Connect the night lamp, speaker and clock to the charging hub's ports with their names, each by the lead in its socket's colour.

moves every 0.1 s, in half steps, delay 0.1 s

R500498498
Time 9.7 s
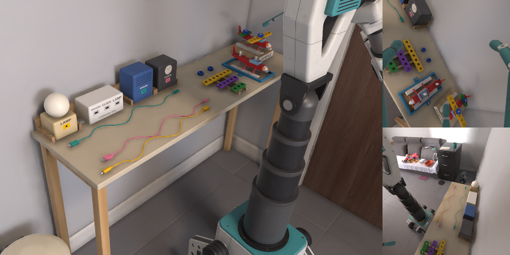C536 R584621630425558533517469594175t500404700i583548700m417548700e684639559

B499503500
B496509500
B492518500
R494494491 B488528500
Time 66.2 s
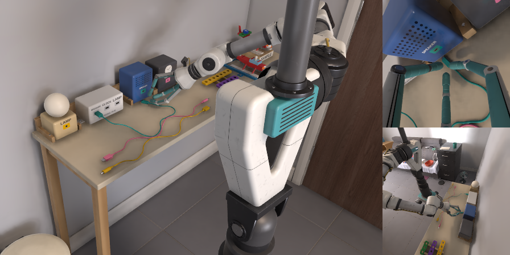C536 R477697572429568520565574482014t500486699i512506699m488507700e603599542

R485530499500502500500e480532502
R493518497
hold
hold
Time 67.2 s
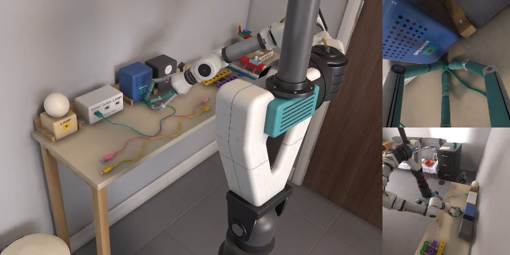C536 R475702572429568520565574481011t500483700i508504698m492504698e599603542

Ri488498497m512498497
Ri489499497m512499497
Rm512499496
hold
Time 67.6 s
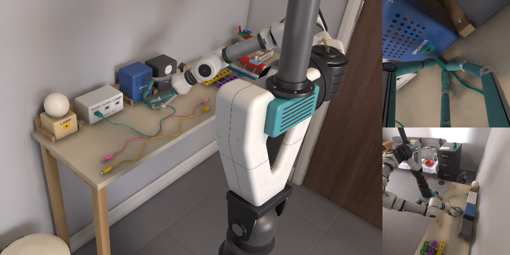C536 R475702572429568520565574481015t500471700i506501698m493502699e599603542

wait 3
R504492491
R510488490e524508495
R512472489e531506494
R510456488e531498494
R507442484499508496500e526480495
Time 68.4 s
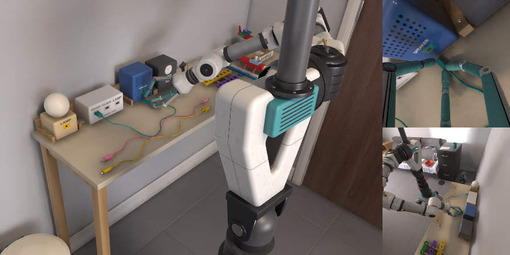C536 R477701572429568520565574481015t500471700i506501699m494502698e601603542

R504434481499516494500e520476496
R509432474498526492500e520474496
R518434470498536492500e524478495
R527448462499544496500
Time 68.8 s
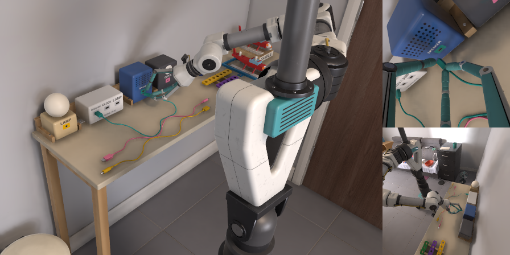C536 R478691569433570525565571475015t500471700i506501699m494502698e605599541

R537472458502550502500
R524500467505546505500
R504522487506540509500
R481528508505528507500
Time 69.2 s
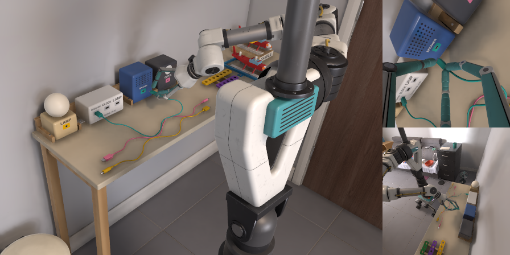C536 R484687564442570542557572460015t500471700i506501698m494502698e608600540

R471524516
R477514517
hold
hold
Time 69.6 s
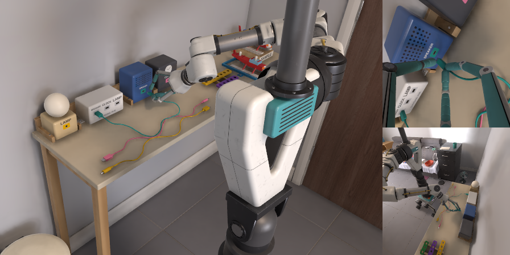C536 R480691568444567548551574456015t500471700i506501698m494502698e601604542

R498498498
Re498496500
hold
hold
hold
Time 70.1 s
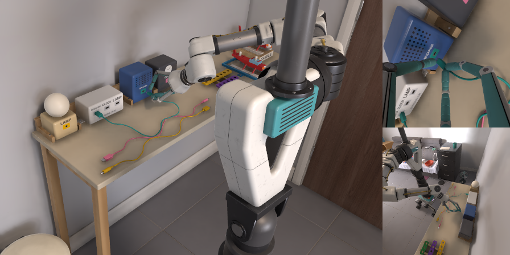C536 R480692568444567548551574456015t500471700i506501698m494502698e600604542

R495498505
R489496514498500498500
R485498517
R486498513
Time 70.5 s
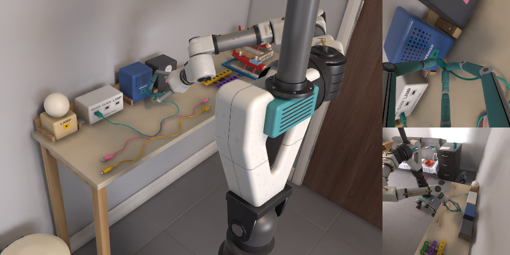C536 R479692569444568548551574456015t500471700i506501698m494502698e600604542

R491500504
R494500499
R496500499
hold
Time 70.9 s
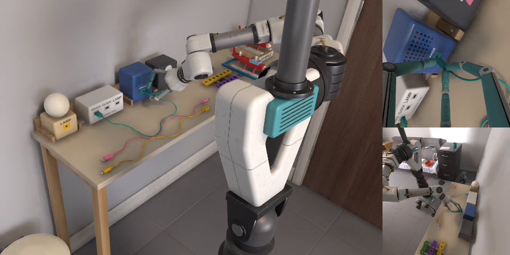C536 R477692571445568548552573455015t500471700i506501698m494502698e598604542

hold
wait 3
R502498498
R502498502
hold
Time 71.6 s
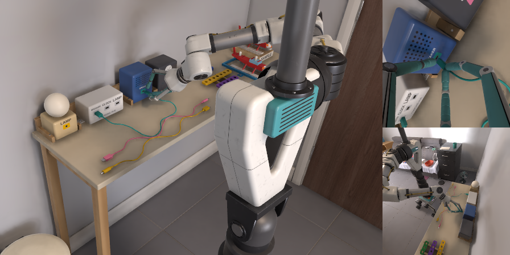C536 R477692571444568548552573455015t500471700i506501699m494502698e598604543

hold
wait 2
R498498498
R495498497
R493498497
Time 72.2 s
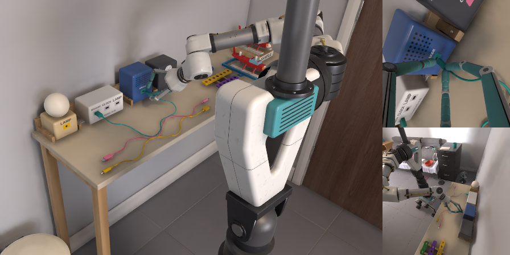C536 R477692572445568548552573455015t500471700i506501698m494502698e598604542

R493500497
R496500499
R496500499
R496500501
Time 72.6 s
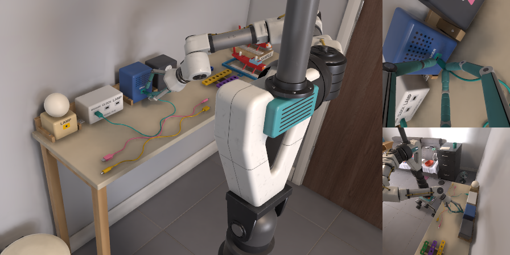C536 R476693572445568548552573455014t500471700i506501698m495502698e597604543

R496500501
R496500501
hold
hold
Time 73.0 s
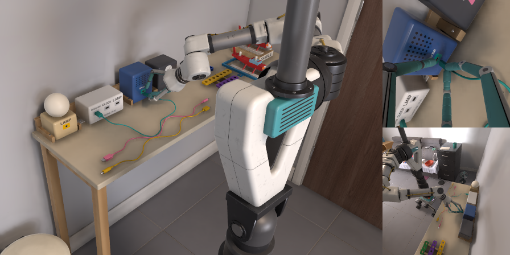C536 R476693572445568548552573455014t500471700i506501698m496505698e596604543

hold
R503506493502498500500
R508516490502496500500e504502499
R512526487502494500500
R516528487500492500500
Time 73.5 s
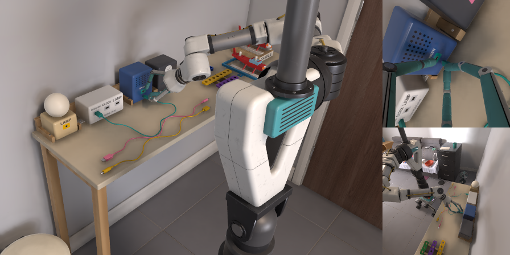C536 R476694572444568547552573456012t500471700i504500698m496504698e596605543

R514528487
R512528489500494500500
R506520491
hold
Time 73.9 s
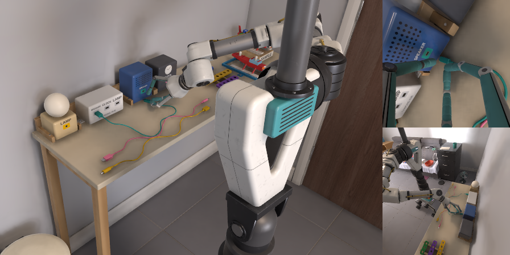C536 R478699570443568545554573458012t500471700i504500698m496504698e598606542

hold
hold
hold
Rt500506500i508507502m492503502
Rt500511500
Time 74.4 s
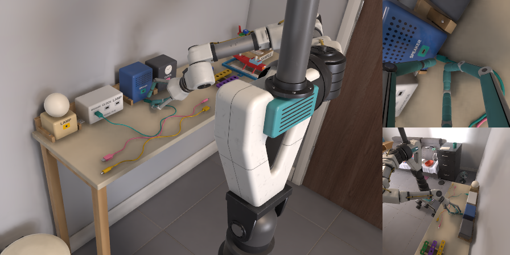C536 R479701569442568545554573459012t500471700i504500698m496504698e598607542

R500494498t500512500
Rt500502499i498500499m501499499
Rt500507496i486492494m513492494
Rt500501500i501500500m499500500
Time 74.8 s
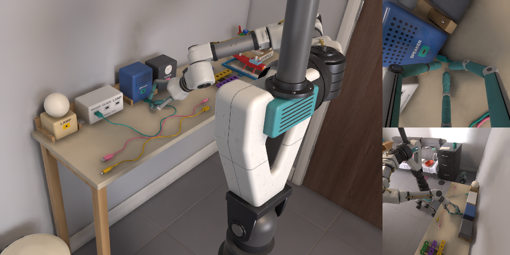C536 R478700570442568545554573459013t500482699i509505699m491506699e598607542

Rt500508499i496497498m505497498
Rt500513497i487493494m514493494
Rt500517494i480489491m520489491
Rt500495503i507506503m492506503
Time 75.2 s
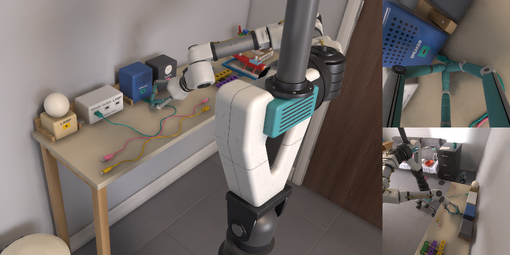C536 R478700570442568545554573459000t500492697i504501696m496501696e598607542

R500494498t500493503i509507503m491507503
R500488498m491506503
R502484498500496500500
R502480502500490500500t500499500m499501500
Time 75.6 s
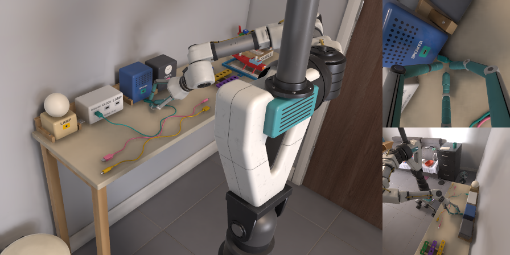C536 R478700570442568545554573459016t500486699i512507699m487507700e598606542

R503482505500482500500
R502484512500474500500
R503488516500468500500e510460500
R504490518500464500500e502454502
